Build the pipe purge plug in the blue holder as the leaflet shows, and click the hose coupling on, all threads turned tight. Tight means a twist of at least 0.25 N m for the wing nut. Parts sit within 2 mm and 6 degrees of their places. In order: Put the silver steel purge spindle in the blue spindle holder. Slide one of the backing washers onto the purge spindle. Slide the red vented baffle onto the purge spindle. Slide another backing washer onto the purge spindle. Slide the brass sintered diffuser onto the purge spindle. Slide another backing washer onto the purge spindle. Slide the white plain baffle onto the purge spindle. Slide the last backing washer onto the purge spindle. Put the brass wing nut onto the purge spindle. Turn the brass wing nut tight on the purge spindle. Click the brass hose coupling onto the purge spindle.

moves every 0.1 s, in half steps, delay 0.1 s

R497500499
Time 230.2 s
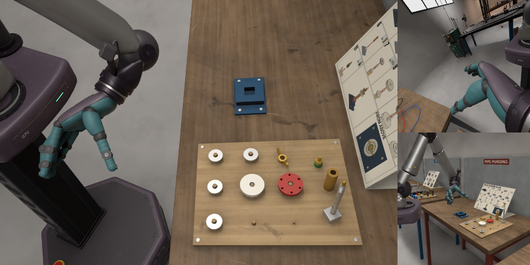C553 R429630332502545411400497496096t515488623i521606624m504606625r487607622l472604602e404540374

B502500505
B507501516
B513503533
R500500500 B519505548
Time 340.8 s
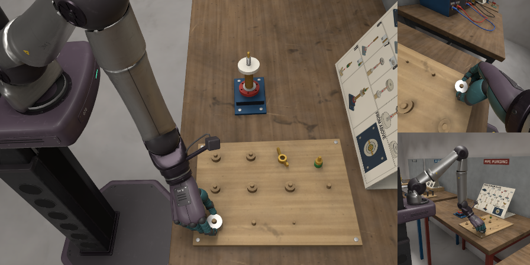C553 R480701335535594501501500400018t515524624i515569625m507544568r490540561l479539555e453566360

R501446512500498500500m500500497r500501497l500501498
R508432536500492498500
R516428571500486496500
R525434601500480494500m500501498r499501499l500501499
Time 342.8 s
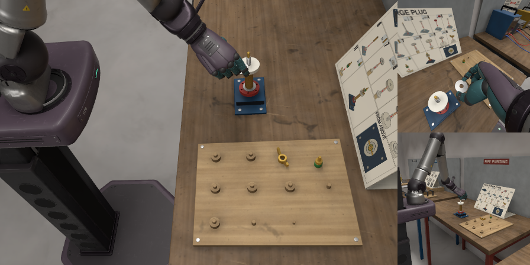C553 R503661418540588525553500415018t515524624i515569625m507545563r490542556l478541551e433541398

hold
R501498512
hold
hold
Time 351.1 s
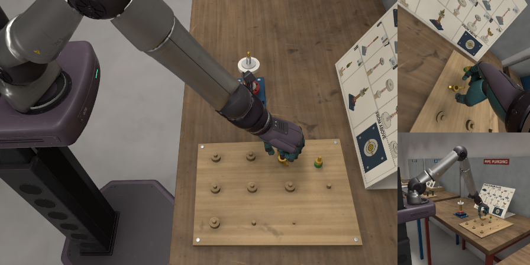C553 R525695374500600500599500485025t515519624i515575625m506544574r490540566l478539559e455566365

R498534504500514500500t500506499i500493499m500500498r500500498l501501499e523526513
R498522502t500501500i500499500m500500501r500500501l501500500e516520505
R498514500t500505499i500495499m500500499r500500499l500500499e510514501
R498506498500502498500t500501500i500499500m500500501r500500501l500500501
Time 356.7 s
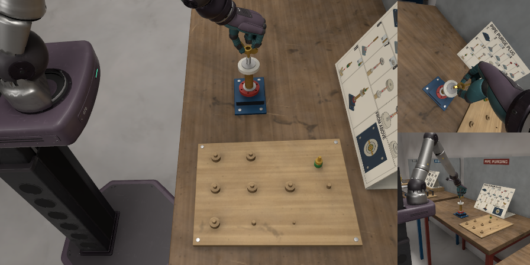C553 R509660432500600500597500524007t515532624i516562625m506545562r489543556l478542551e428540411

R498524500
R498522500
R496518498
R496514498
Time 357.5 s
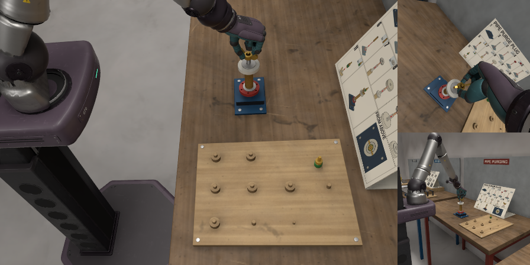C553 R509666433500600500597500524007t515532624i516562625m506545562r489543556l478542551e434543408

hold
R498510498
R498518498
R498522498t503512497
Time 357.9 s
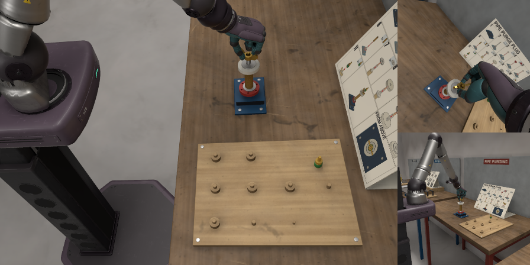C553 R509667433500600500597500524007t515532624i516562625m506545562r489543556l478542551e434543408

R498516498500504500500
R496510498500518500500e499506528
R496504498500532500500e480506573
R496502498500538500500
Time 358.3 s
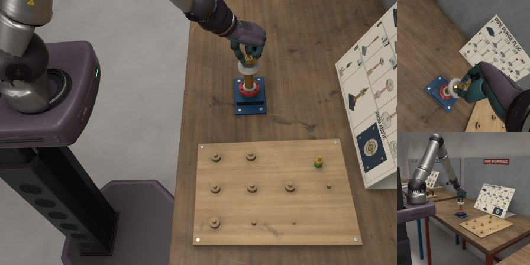C553 R509670433500600500598500519007t516532624i516562625m506545562r489543556l478542551e437544408

R496502498500536500500
R496504496500534500500
R494506494500534500500e433554669
R496504496500534500500
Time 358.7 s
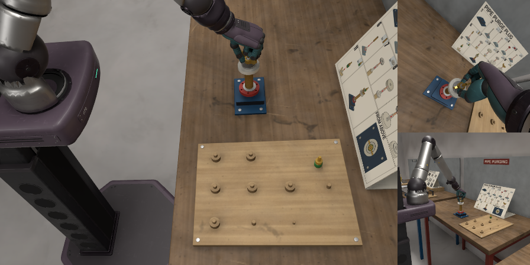C553 R509670433499600501600501498007t516532624i516562625m506545562r489543556l478542551e431546425

R496500500498534500500
R498498500498534498500
R498498500498534498500
R498500498500534500500
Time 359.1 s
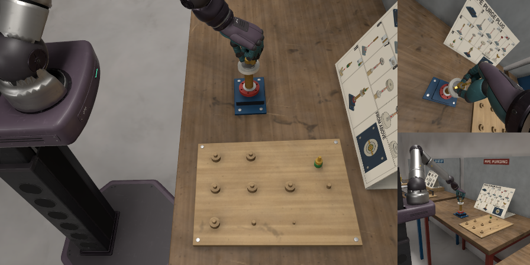C553 R509670433500600500598500479007t516532624i516562625m506545562r489543556l478542551e418560453

R496500498500534500500
R496500498500542500500
R498500498500560500500
R498500498500580500500
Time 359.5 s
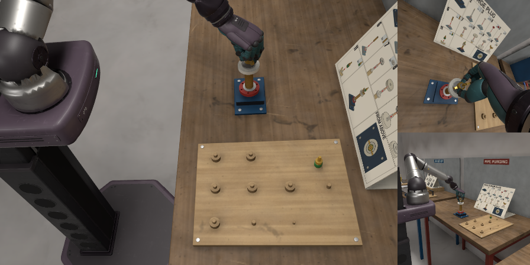C553 R509670433500600501591500459007t516532624i516562625m506545562r489543556l478542551e410575467

R498500498498600500500e485672557
R498500498498614500500
R498500496498624500500e550624511
R498500496498630500500
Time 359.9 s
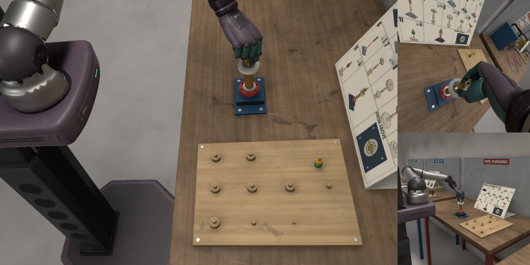C553 R509670433500600501555501417007t515532624i516562625m506545562r489543556l478542551e407601477

R496500496498632502500
R496498496498632502500e612530462
R498498496500632502500
R498500494500630502500
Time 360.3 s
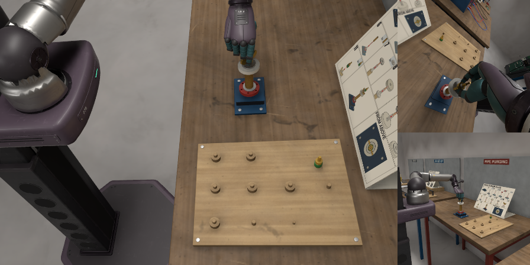C553 R509670433501600500484500401007t515532624i516562625m506545562r489543556l478542551e421611475

R496500494500630502500e624454424
R496500494500630502500e619422410
R496498496500630500500e605418407
R498498496500630500500
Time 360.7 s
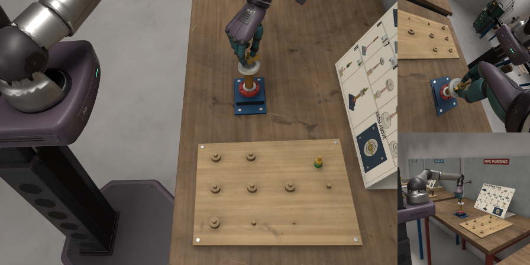C553 R509670433500600500421500439007t515532624i516562625m506545562r489543556l478542551e440606464

R498498498502604502500
R498498498502564502500t505512496
R496498498502528502500
hold
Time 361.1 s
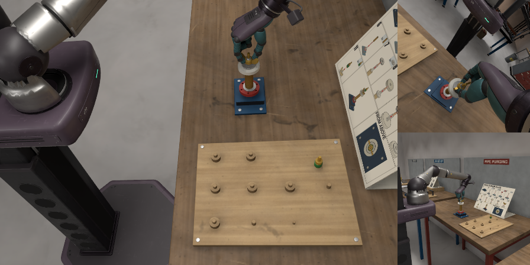C553 R509670433500600500401500488007t515532624i516562625m506545562r489543556l478542551e452599452

hold
hold
Rt503509498i501492498
Rt501503499i500498499
Rt500499500i500501500
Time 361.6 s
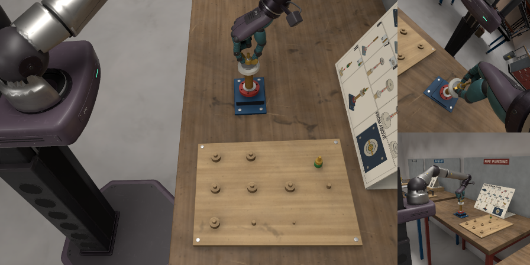C553 R509670433499600500401499490008t515530624i516562625m506545562r489543556l478542551e452599452

R498498498t500497500i500503500
Rt501496500i500504500
hold
Rt500499500i500503500m500500501r500500501l500500501
Rt499499500m500499505r500499504l500498504
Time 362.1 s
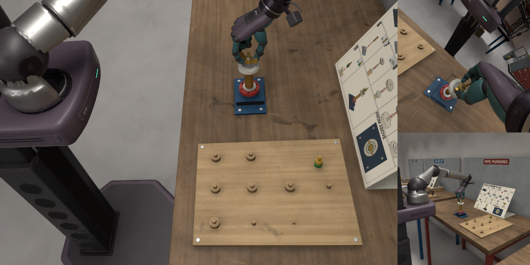C553 R509670433499600500400499490014t516526624i516566625m506545562r489543556l478542551e452599452

Ri499501500m500499506r501497505l500499503
Rm500500506r500498506l501498505
R498492498500496500500m500501504l501500503
R498470498500482500500m500501504r500500502l500500503
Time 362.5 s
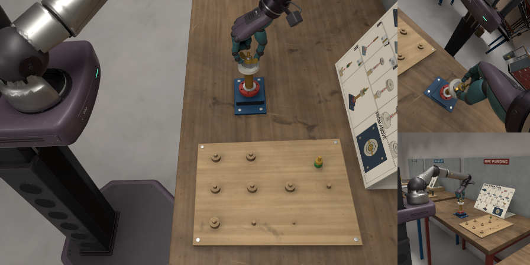C553 R509670433499600500400499490015t515526624i515568625m506544569r490540562l478540555e452599452

R498452498500460498500m500500502r500500502l500500502e479470511
R496456498500428498500m500500502r500500502e465464524
R496474500500400498500m500500502r500500502l501500501e448472541
R496490500500380500500r500500502l501500501e429482557
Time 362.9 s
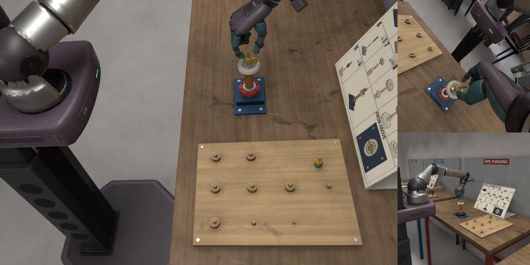C553 R509664433500600500407500464015t515526624i515568625m506544572r490540564l478540558e449595453

R498496498498372500500
R498498498498370500500m500499501
R498498498498370500500l500499501
R498498498498370500500
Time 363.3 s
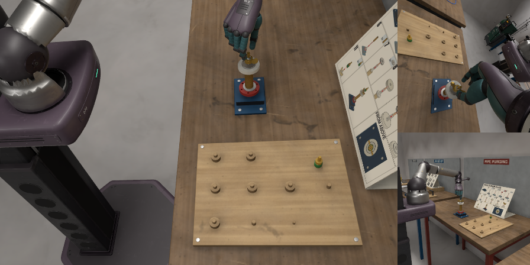C553 R509663433500600501454501411015t515526624i515568625m506544574r490540566l479540559e436591463

R496498498498372500500
R496498498498372498500e401434511
R496498498498372498500
R498498498498370498500
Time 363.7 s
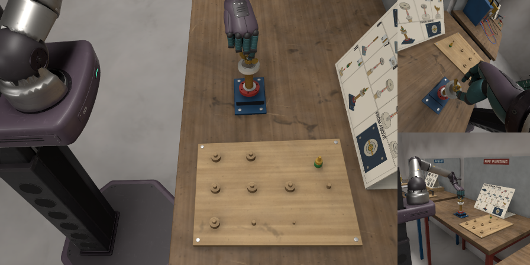C553 R509664433499600501526501403015t515526624i515568625m506543574r490540566l479539560e419581467

R496498498498370498500
R496500496500370498500
R496500496500376498500
R498498498502394498500
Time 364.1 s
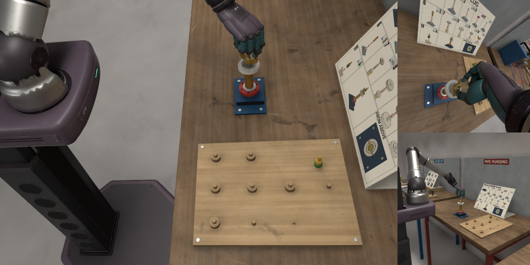C553 R509664433498600500585501447015t515526624i515568625m506543574r490540566l479539560e413563458

R498496500502412496500
R498494502502426498500
R498500500502442498500
R498518500502478498500
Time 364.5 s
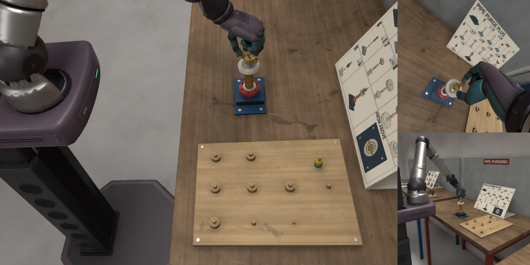C553 R509664433499600499600501496015t515526624i515568625m506543574r490540566l479539560e423546433

R498536498502518498500
R496534500500554500500
R498518500500574500500e442580657
R500502498500586498500e428594659
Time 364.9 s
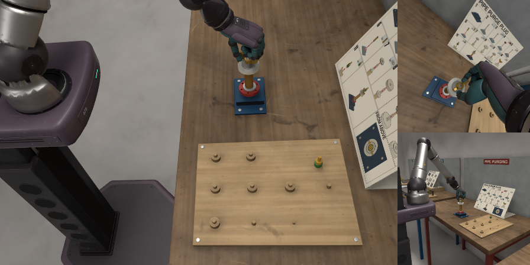C553 R509669433499600500599501486015t515526624i515568625m506543574r490540566l479539560e426548434

R500496498500604498500
R500494498498624498500e447642641
R500494502498636498500
R498494502498642498500
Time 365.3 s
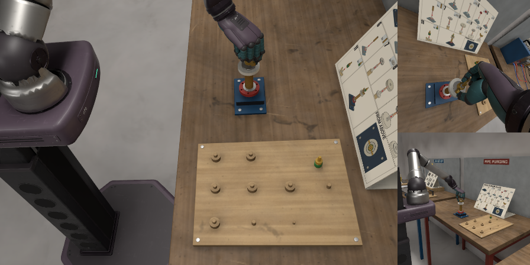C553 R509669433499600501573501431016t514525624i515568625m506543574r490540566l479539560e415566460

R498498498498644500500
R496498496498646502500
R496500494498646502500
R496498496500646502500t502501501
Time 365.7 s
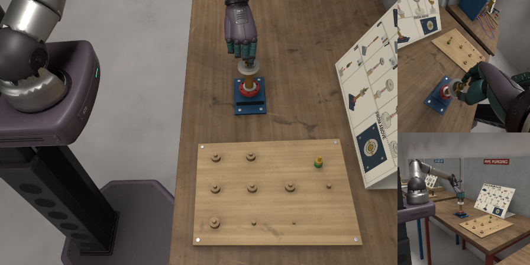C553 R509669433501600500498500400016t514525624i515568625m506543574r490540566l479539560e421586469

R496498494500644502500
R498498494502644502500t502502500e618538430
R498498494502644502500
R498498494504646502500t501503499
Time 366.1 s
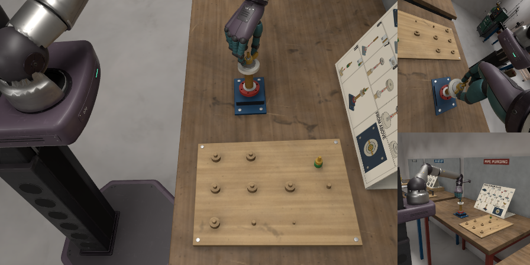C553 R509669433501600499425500434016t515525625i515568625m506543574r490540566l479539560e440595461

R496498494504642502500e571512436
R496498494504608502500i499500500e542524464
R496498494502564500500
hold
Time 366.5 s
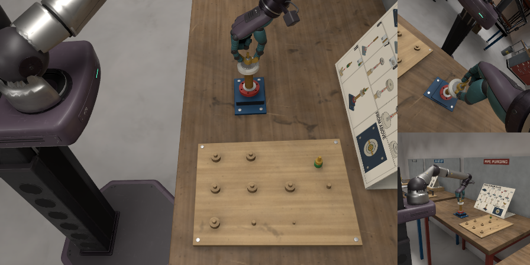C553 R509669433500600499400500501015t515525624i515568625m506543574r490540566l479539560e452598451

Rt502502500
R498498496502502500500
hold
R498498496
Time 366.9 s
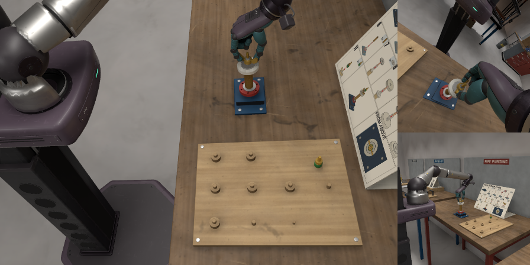C553 R509669433500600499400500508015t515526625i515568625m506543574r490540566l479539560e453599451

Rt502502499
hold
Ri500499499
hold
Ri501499500
Rt501501500
Rt501505499i501496499r500500499l500500499
Rt501509498i501491498m500500497r500500497l501500497
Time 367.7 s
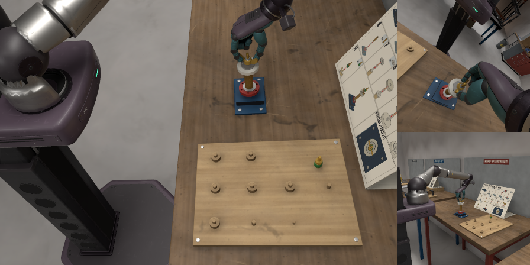C553 R509669433500600500400500508015t515526624i516568625m506543574r490540566l479539560e453599451

Rt500505499i500496499
R498496498500496500500
R498496496502486500500t501499500i500502500m500500501r500500501l500500501
R498486498502474500500t501496501i499504501m500500502r500500502e496486500
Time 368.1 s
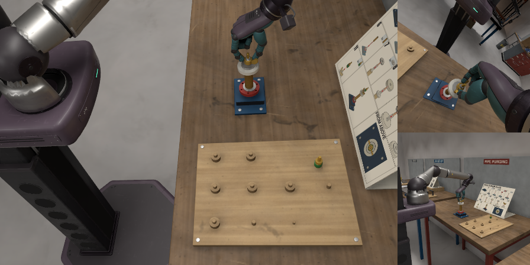C553 R509669433500600500400500507010t514529623i516564624m507543571r490540563l479539557e453599451

R498468500500464500500t501495501i499505501l500500502e490474501
R498460500500444500500t500495501i499504501m500500502r500501502
R498468500500412500500l500500501
R498486500500384500500t500499500
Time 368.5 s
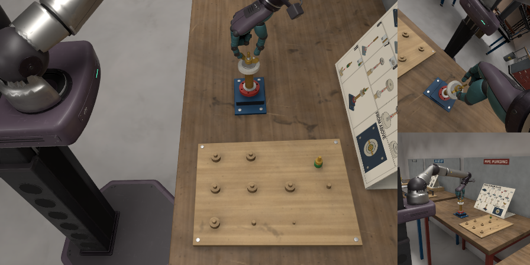C553 R509664433500600500401500483017t515524624i515569625m507543574r490540566l479539559e451596452

R498494502500366500500e418498570
R498496500498360500500
R498496498498358500500
R498498498498358498500
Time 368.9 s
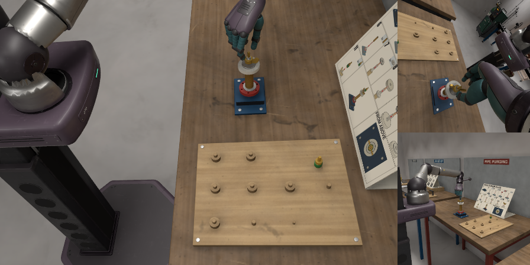C553 R509664433500600501440501420018t515524624i515569626m507543574r490540566l478539559e440594461

R496498498498358498500
R496498498498358498500
R496496498498358498500e400422505
R498498498498360498500
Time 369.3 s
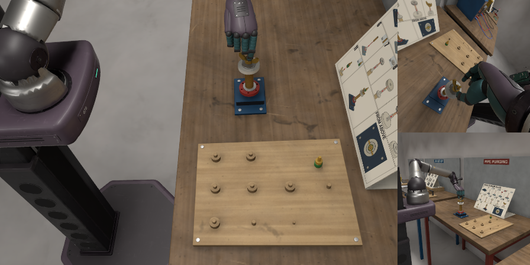C553 R509663433499600501518501402018t515524624i515569626m507543574r490540566l478539559e420585469

R496498498498360498500
R496500498500366498500
R496500496500378498500
R496500496500392498500
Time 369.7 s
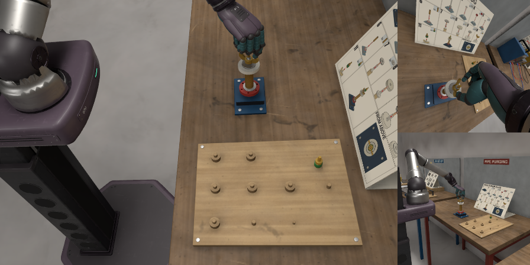C553 R509664433498600500583502444018t515524624i515569626m507543574r490540566l478539559e412567461

R498496498500406496500
R498494500502422496500
R498492502502434496500
R498494500502442498500
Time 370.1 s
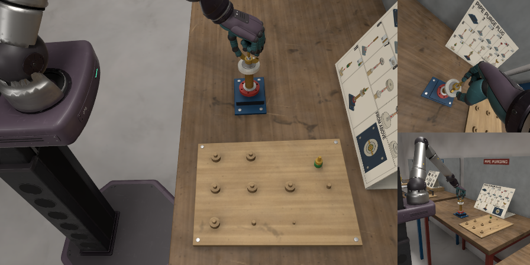C553 R509664432499600499600501494018t515524624i515569626m507543574r490540566l478539559e422547436

R498496500502444498500
R500494498504454498500
R500492498504470498500
hold
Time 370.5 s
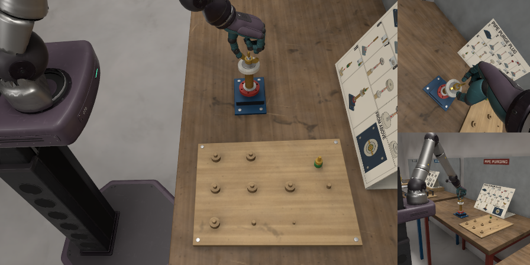C553 R509664433500600499597500524018t515524624i515569626m507543574r490540566l478539559e431542413

hold
hold
hold
R498522498500518502500t500501500i500498500
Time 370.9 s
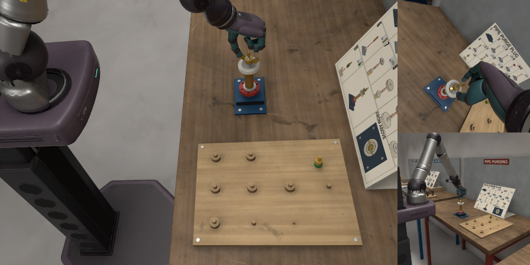C553 R509663433500600500596500528018t515524624i515569626m507543574r490540566l478539559e432541407

R498540498500534502500t501506499i501494499m500500499r500500499
R496540500500552500500t500501500i500499500m499500500r500499500
R498520498498560498500t500501500
R498504498498564498500m500500501
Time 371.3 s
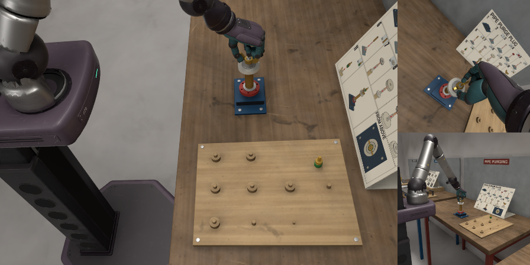C553 R509669433499600500600501508014t515526624i515567625m506543574r490540566l478539559e432544419

R498496498498570498500
R500496498500584498500r500501500e415602674
R500496498500602498500
R500494500498618498500
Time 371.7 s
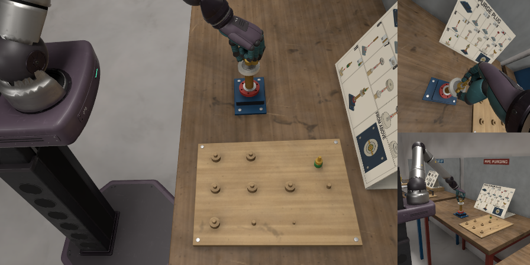C553 R509670433499600500594501466015t514526624i515568626m506543574r490540566l478539559e421555447

R500494500498626498500t501500500
R498494502498632500500
R498496498498634500500i499499499
R496498496498634502500
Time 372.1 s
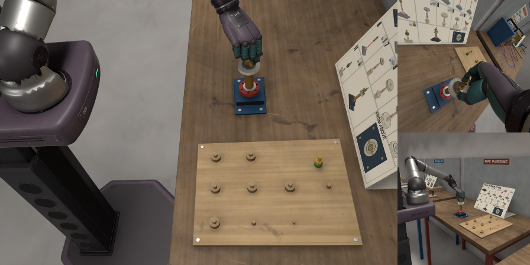C553 R509669433500600501548501412016t514525624i515568626m506543574r490540566l478539559e412580469

R496500494498634502500
R496500494500634502500t502501500
R496500494500634502500t501503500i500499500
R496500494502634502500t501508499i501495499m500500498r500500498l500500499
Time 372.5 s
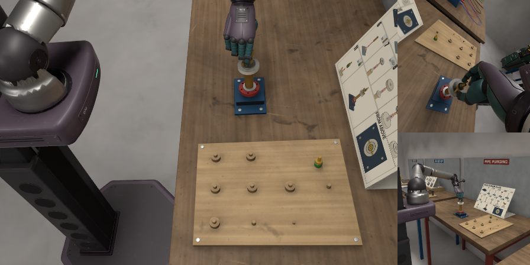C553 R509669433501600500473500404016t515525624i515568625m507543574r490540566l478539559e425595470

R498498494502634502500t501512497i502491498m500500497r500500497l501500497
R498498494502634502500t501509498m500500497e604514425
R498496494502630502500t501505499i500497500m500500497r500500497l501501497
R496480494t501502500i499500500m500500497r500500497
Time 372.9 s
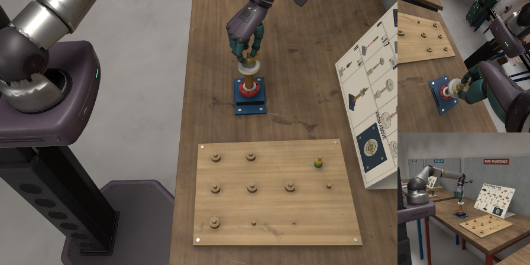C553 R509669433501600499414501450008t514530623i516563624m507543571r490540563l479539557e444598460

R496462494504528502500t502501500m500500497l500501498
R496460496504456502500t502499500i500501500r500501498e479486515
R498474498502404500500t501495501i500505501m500500505r500500505l500499505e446492545
R498490498500372500500l500499505e417494566
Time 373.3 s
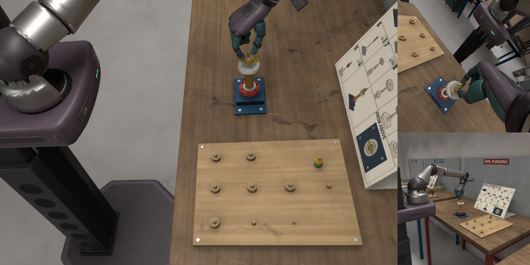C553 R509664433500600501408500460008t515530624i516563624m507543568r490541561l479540555e448596455

R500496498500360500500i499503501e396482569
R498496496498356500500
R498496496498354500500
R498496496498354500500e378448540
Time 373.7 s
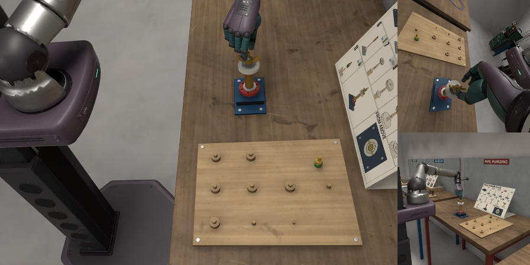C553 R509664433500600501464501407014t515526625i515568626m507543574r490540566l479539559e433593466

R498498498498354500500
R498498498498354500500
R496500498498354498500
R496500496498354498500
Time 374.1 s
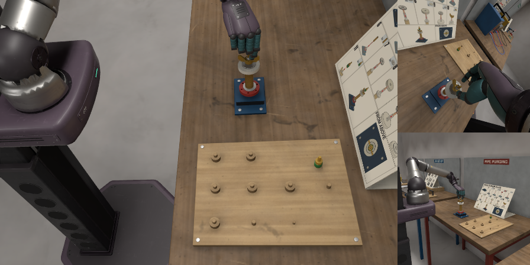C553 R509664433499600501545502411014t515526625i515568626m507543574r490540566l479539559e414582470

R494502496500356498500
R496500496500376496500
R498496498500402496500
R498494500500422496500
